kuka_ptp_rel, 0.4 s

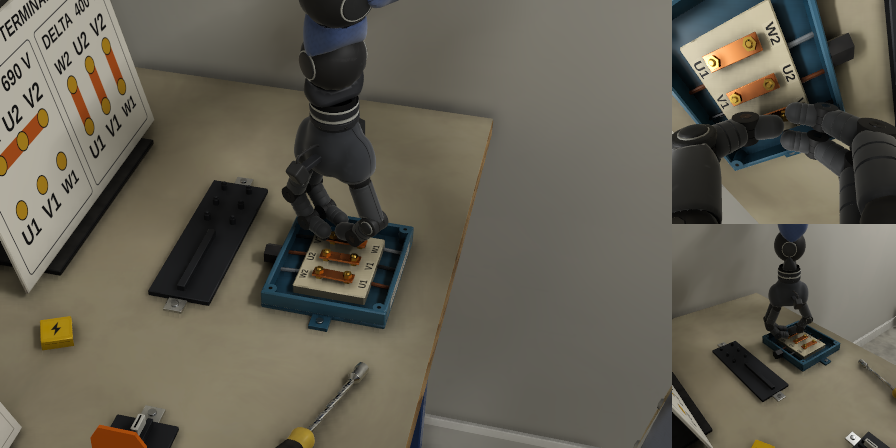R joints 108 38 -116 113 -74 7 163, 701 -213 831, -1 -5 -100, 100 -2 -1, 0, tips 0 -12 159, 15 10 160, -15 8 159. Torso joints 591. Base. Camera -25 680 1718, 50 -62 -60, -77 -64 2

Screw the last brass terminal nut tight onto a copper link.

PTP_REL {A1 0.26, A2 0.02, A3 -0.13, A4 0.08, A5 0.15, A6 -0.02, A7 -5.40}
GRIP(1.3)
SET_thumb({thumb_x 0.0, thumb_y -5.0, thumb_z 2.8})
SET_index({index_x 0.0, index_y 4.8, index_z 1.8})
SET_middle({middle_x 0.0, middle_y 2.5, middle_z 0.4})
